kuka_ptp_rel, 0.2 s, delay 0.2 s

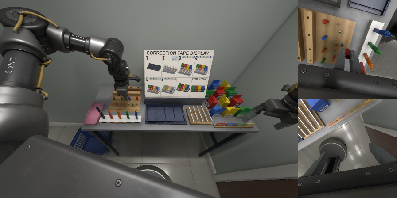R joints -39 135 32 120 -59 21 153, 445 -385 210, 0 0 -100, 0 -100 0, 110. L joints 112 37 -118 117 -70 9 92, 477 265 137, 1 0 -100, -96 -26 -1, 12. Torso joints 753. Camera 125 21 596, 63 18 -76, 27 -96 0

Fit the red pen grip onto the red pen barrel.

R: PTP_REL {A1 0.15, A2 0.12, A3 0.07, A4 0.01, A5 -0.08, A6 0.19, A7 0.10}
L: PTP_REL {A1 3.86, A2 5.90, A3 -0.50, A4 8.16, A5 -1.62, A6 0.63, A7 2.02}
L: GRIP(0.4)
SET_torso({t1 -1.2})
